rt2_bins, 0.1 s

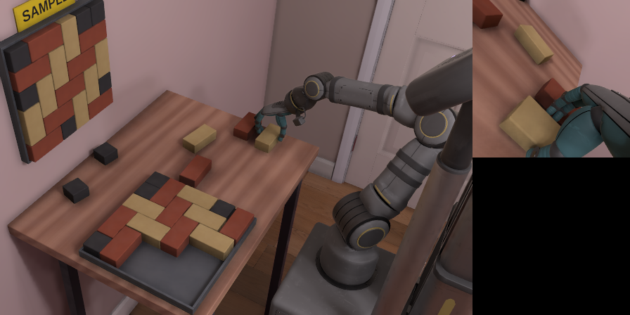R 377 -203 31, 1 0 -100, 100 -4 1, 49, tips 13 8 105, 17 70 105, 4 70 105. Base. Camera -24 886 940, 31 -69 -66, -88 -47 7

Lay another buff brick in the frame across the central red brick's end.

0 128 128 128 128 128 128 129 128 129 128 128 127 128 128 127 128 128 128 128
